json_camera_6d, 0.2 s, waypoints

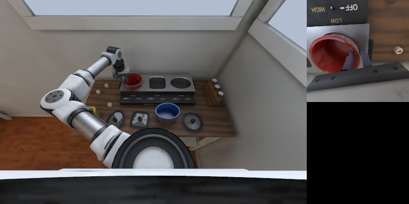R -210 -149 761, 3 53 85, -98 16 -7, 21. Base. Head 0 57. Camera 1455, 0 -54 -84
{"arm": {"position": [-0.210, -0.149, 0.761], "rotation": [0.175, 0.831, -0.528, -0.984, 0.163, -0.070], "gripper": 0.021}, "base": [0.000, 0.000, 0.000], "head": [0.001, 0.996]}

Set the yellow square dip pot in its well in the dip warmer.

{"arm": {"position": [-0.213, -0.165, 0.728], "rotation": [0.277, 0.811, -0.515, -0.961, 0.248, -0.126], "gripper": 0.024}, "base": [-0.001, 0.000, 0.000], "head": [0.000, 0.996]}
